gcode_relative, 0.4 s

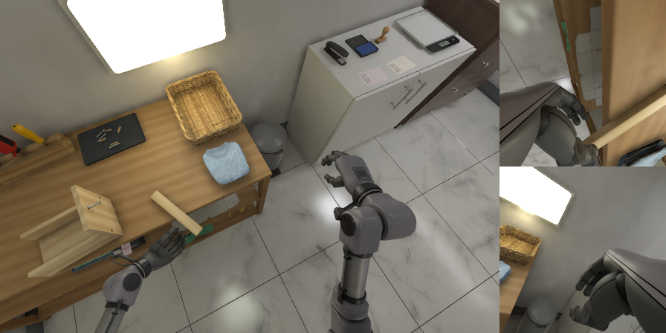R 470 -227 1023, 38 19 -90, 91 6 40, 23, tips 15 28 124, 22 66 125, 5 66 125, -11 40 66, -27 38 60. L 327 271 788, 80 -60 0, 0 0 100, 40, tips 15 -20 124, 23 -74 125, 5 -75 125, -13 -75 122, -34 -75 109. Base. Head 0 66. Camera 220 0 1608, 41 0 -91, 0 -100 0

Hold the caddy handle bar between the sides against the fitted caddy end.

T1 G91 G1 X0.0 Y0.0 Z0.0 A0.0 B0.0 C0.0 S24.0
T2 G91 G1 X31.1 Y-24.1 Z0.0
